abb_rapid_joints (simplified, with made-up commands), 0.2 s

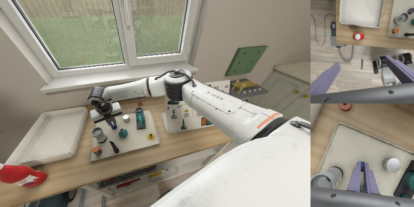R joints 84 4 -101 64 -101 71 -117, 573 5 705, 21 0 -98, 1 -100 0, 9. L joints -17 130 31 102 129 -90 29, 397 340 1009, 0 0 -100, 0 -100 0, 128. Torso joints 236. Base. Head -28 43. Camera 143 -39 1210, 64 -35 -68, -48 -88 0
T_ROB_R: MoveAbsJ [84.2,3.7,-101.1,64.0,-101.4,71.4,-116.7], v10, fine, tool0;
T_ROB_R: g_MoveTo 8.6;
T_ROB_L: MoveAbsJ [-16.8,130.2,31.2,101.7,129.1,-90.2,28.8], v10, fine, tool0;
T_ROB_L: g_MoveTo 128.0;
Set_torso [235.8];
Set_base [0.0,0.0,0.0];
Set_head [-28.5,43.0];

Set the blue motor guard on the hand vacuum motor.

T_ROB_R: MoveAbsJ [86.7,7.2,-100.2,68.7,-100.3,73.3,-116.3], v150, fine, tool0;
T_ROB_R: g_MoveTo 8.0;
